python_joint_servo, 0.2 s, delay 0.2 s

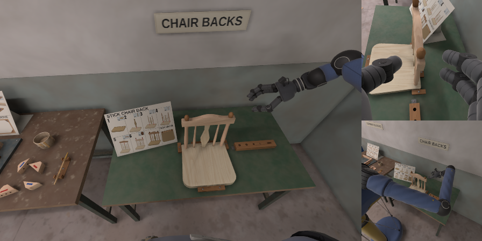R joints 47 69 -44 96 -69 32 120, 727 -396 436, 10 79 -60, 100 -8 5, 59, tips 0 -42 176, 15 40 178, -15 40 178. Torso joints 904. Base. Camera 134 -13 997, 66 -2 -75, -3 -100 -1
arm.servo_j([0.814, 1.196, -0.775, 1.672, -1.201, 0.554, 2.086])
arm.gripper.move(0.059)
arm.move_thumb(0.000, -0.042, 0.176)
arm.move_index(0.015, 0.040, 0.178)
arm.move_middle(-0.015, 0.040, 0.178)
torso.move(0.904)
base.move(0.000, 0.000, 0.000)

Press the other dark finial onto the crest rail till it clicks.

finish()
